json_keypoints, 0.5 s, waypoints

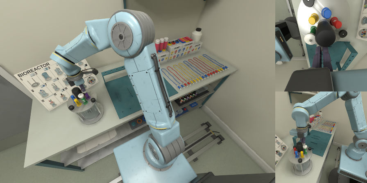R 485 246 260, 0 2 -100, 97 26 1, 4. Base. Camera 7 150 711, 56 -28 -78, -45 -90 0
{"arm": {"points": [484.9, 243.2, 380.2, 473.3, 242.5, 260.1, 497.0, 248.8, 260.3]}, "base": [0.0, 0.0, 0.000]}

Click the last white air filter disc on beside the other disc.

{"arm": {"points": [486.2, 243.5, 363.0, 476.4, 243.1, 243.0, 495.8, 248.3, 243.0]}, "base": [0.0, 0.1, 0.000]}
